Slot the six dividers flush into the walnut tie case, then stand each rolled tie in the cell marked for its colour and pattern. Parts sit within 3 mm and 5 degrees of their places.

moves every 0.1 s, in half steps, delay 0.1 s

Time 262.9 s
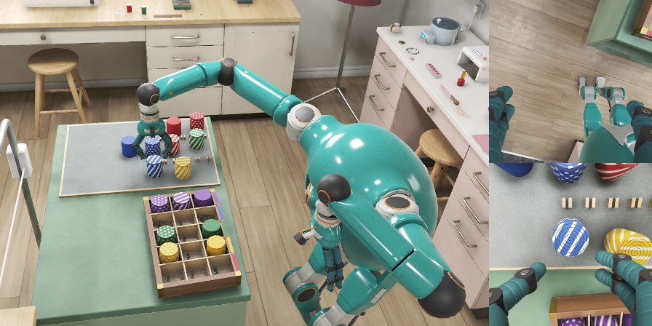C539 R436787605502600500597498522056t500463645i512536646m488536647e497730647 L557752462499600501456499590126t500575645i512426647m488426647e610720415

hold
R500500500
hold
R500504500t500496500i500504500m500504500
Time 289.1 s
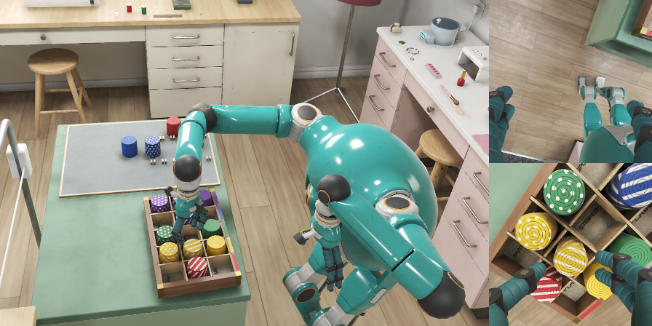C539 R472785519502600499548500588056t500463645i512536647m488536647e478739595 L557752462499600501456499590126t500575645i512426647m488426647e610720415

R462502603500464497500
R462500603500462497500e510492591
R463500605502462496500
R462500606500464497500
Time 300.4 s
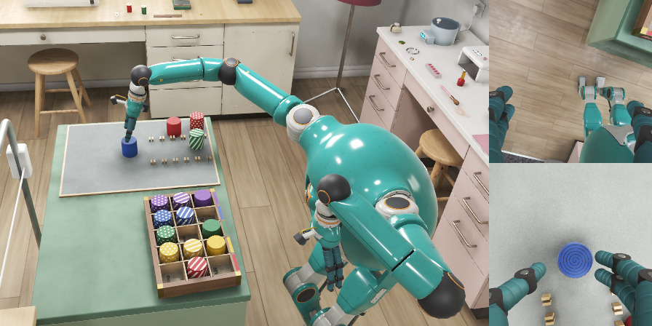C539 R411787634474597500495498600056t500463645i512536647m488536647e499732650 L557752462499600501456499590126t500575645i512426647m488426647e610720415

hold
hold
R500522500t500496500i500504500m500504500
R501544499t500495500i500505500m500505500
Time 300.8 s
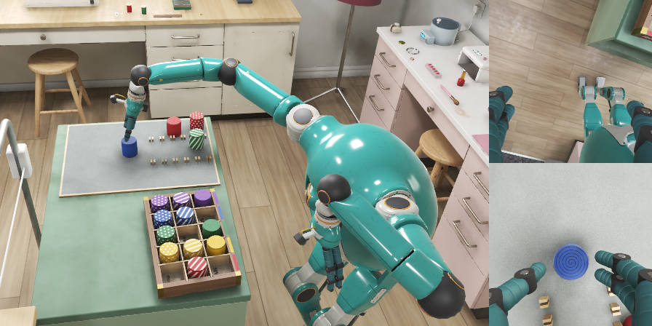C539 R411788634474597501495498600057t500462645i512537647m488537647e499732650 L557752462499600501456499590126t500575645i512426647m488426647e610720415

R501552499
R500544500
R500526500
hold
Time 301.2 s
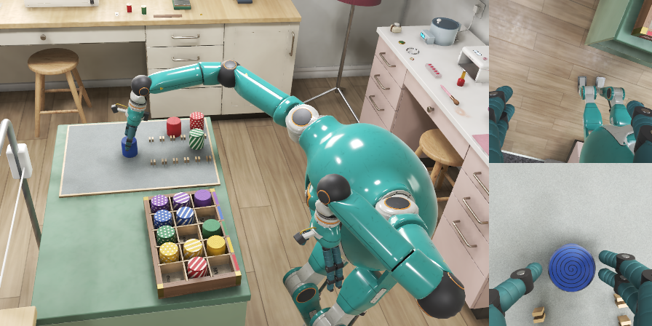C539 R411797634474597501495498600065t500458645i512541647m488541647e499734650 L557752462499600501456499590126t500575645i512426647m488426647e610720415

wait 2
Rt500505500i500495500m500495500
hold
Rt500505500i500495500m500495500
Rt500505500i500495500m500495500
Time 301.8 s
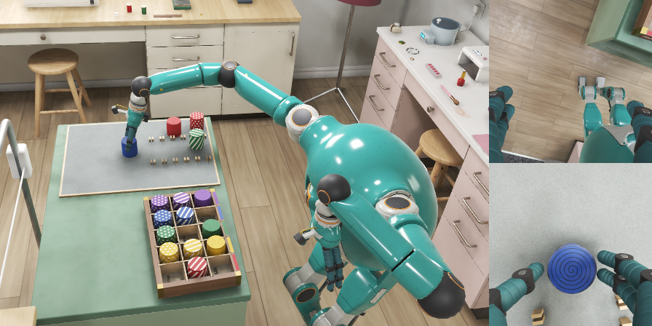C539 R411797634474597501495498600058t500462645i512537647m488537647e499734650 L557752462499600501456499590126t500575645i512426647m488426647e610720415

Rt500505500i500495500m500495500
Rt500505500i500495500m500495500
Rt500505500i500495500m500495500
Rt500503500i500498500m500497500
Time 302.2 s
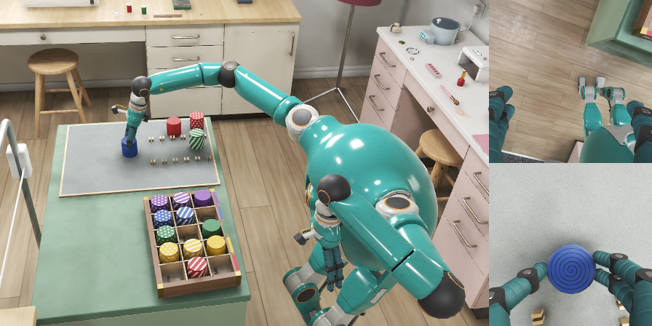C539 R411797634474597501495498600049t500466646i512533647m488533647e499734650 L557752462499600501456499590126t500575645i512426647m488426647e610720415

Rt500509498i500494498m500493498
Rt500515496i500489497m500489497
R500486500t500516496i500488497m500488497
R500456500t500516496i500488498m500488498
R500428500
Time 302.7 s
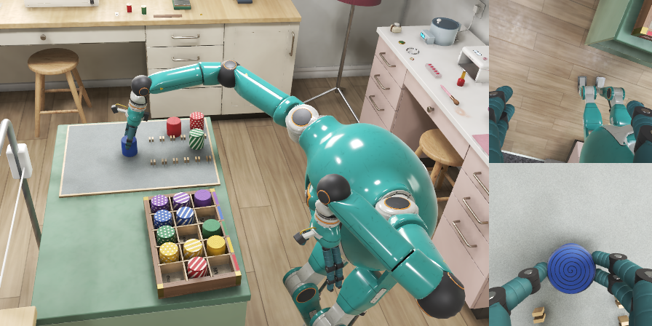C539 R411793634474597501495498600047t500467645i512532646m488532646e499733650 L557752462499600501456499590126t500575645i512426647m488426647e610720415

R501414499e503470494
R516422482500506500500e510470502
R543446452500514500500
R564474428500520500500
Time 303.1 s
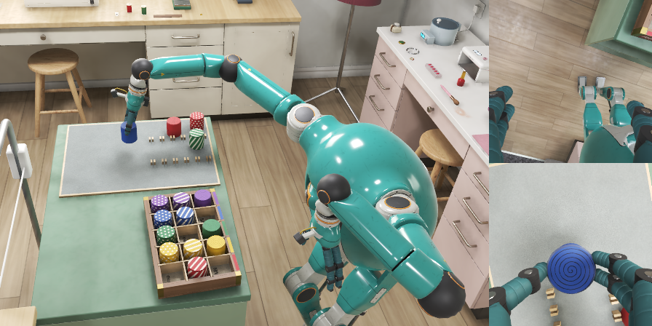C539 R416778629474597502500498600047t500467645i512532646m488532647e501728651 L557752462499600501456499590126t500575645i512426647m488426647e610720415

R571488418500524500500
R573496417499524499500
R574500415499524499500
R574502415500526497500
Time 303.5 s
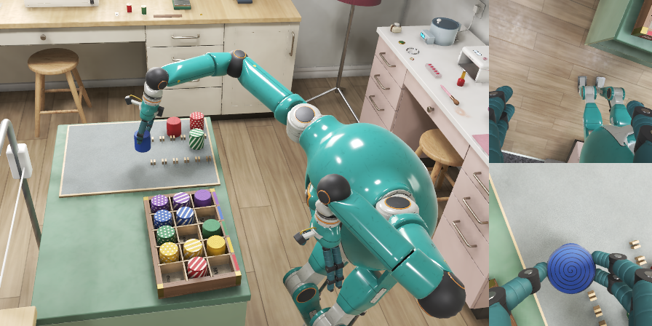C539 R431776611474596506518498598047t500467645i512532646m488532647e504726654 L557752462499600501456499590126t500575645i512426647m488426647e610720415

R574500415500524497500
R573500414499524499500
R573500414499524499500
R574500415500526500500e468500462
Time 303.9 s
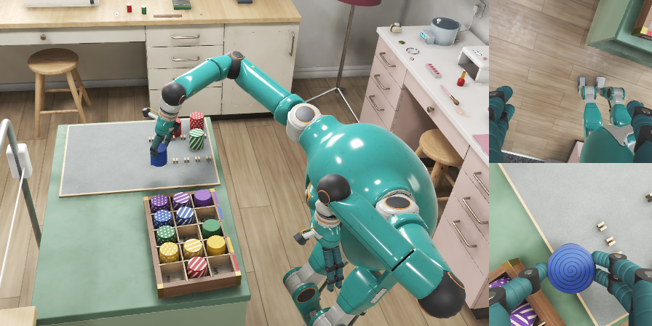C539 R447777593476596511535498594047t500467645i512532646m488532647e500727649 L557752462499600501456499590126t500575645i512426647m488426647e610720415

R574500415500526500500e464496452
R574500415499524499500
R574500415500524497500
R573500414499524499500
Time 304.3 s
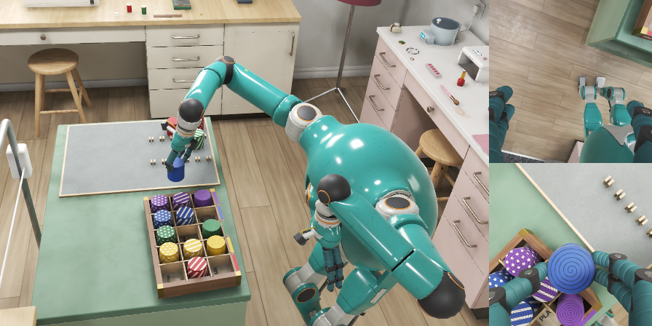C539 R463776575478596515552498586047t500467645i512532646m488532647e492726638 L557752462499600500456499590126t500575645i512426647m488426647e610720415

R573500414499524499500
R573500417499526499500e465492415
R573500417499526499500e473480408
R562508429501520499500e479484418
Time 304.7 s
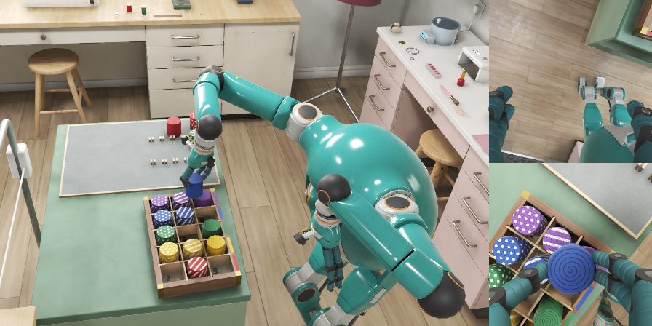C539 R478776556482597518566498575047t500467645i512532646m488532647e484725620 L557752462499600500456499590126t500575645i512426647m488426647e610720415

R547520448501514499500e486496437
R527522470499510499500
R510512488
hold
